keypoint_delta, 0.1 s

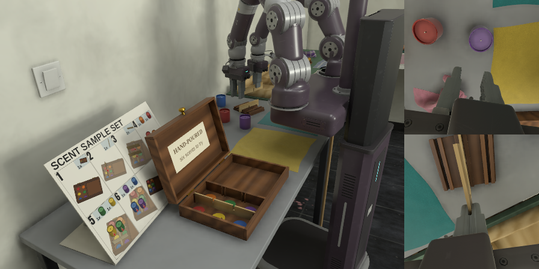R 237 532 1575, -1 100 1, -62 -2 79, 3. L 120 487 1329, 0 100 0, 70 0 -72, 31. Base. Camera 650, -3 45 89, 100 6 0

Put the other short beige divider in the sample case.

R545499488500499502505499494 L507507522499499500501499501 B500500500
